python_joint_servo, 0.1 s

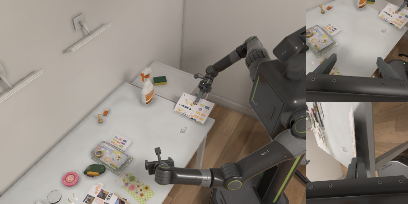R joints -42 62 97 136 -36 -13, 273 -455 131, 59 53 -61, -47 -39 -79, 2. L joints 50 5 55 59 -95 -77, 643 24 261, -7 -76 -64, -100 9 0, 100. Torso joints 748. Camera 813 808 1436, -14 -70 -70, -98 21 -2
right.servo_j([-0.732, 1.078, 1.697, 2.376, -0.637, -0.226])
right.gripper.move(0.002)
left.servo_j([0.872, 0.084, 0.957, 1.021, -1.660, -1.345])
left.gripper.move(0.100)
torso.move(0.748)

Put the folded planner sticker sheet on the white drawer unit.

right.servo_j([-0.779, 1.204, 1.789, 2.266, -0.465, 0.048])
right.gripper.move(0.000)
left.servo_j([0.871, 0.083, 0.959, 1.021, -1.661, -1.345])
